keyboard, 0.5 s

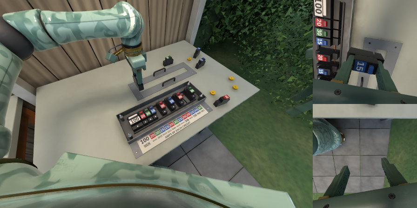R 445 279 185, 0 100 0, 72 0 70, 66. L -86 330 364, -2 100 -1, -47 0 89, 43. Base. Head 9 56. Camera 491, 0 83 55, 100 0 0

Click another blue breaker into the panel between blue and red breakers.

L> d79 f10 s81 q3 x12
